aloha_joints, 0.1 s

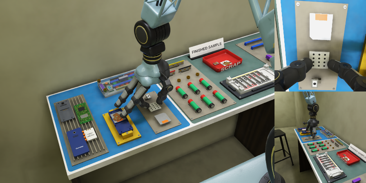R joints 14 44 14 115 -21 23 -75, 646 -21 36, 0 2 -100, 0 100 2, 28, tips 0 -27 176, 30 125 157, 0 24 178, -30 123 158. Torso joints 549. Base. Camera -24 287 670, 73 -28 -62, -40 -91 -7
[0.241, 0.762, 0.238, 2.008, -0.363, 0.407, -1.303, 0.18, 0.000, -0.027, 0.176, 0.030, 0.125, 0.157, 0.000, 0.024, 0.178, -0.030, 0.123, 0.158, 0.549, 0.000, 0.000, 0.000]

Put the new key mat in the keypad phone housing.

[0.239, 0.767, 0.235, 2.007, -0.365, 0.402, -1.301, 0.12, 0.000, -0.022, 0.176, 0.030, 0.124, 0.157, 0.000, 0.020, 0.178, -0.030, 0.124, 0.157, 0.549, 0.000, 0.000, 0.000]
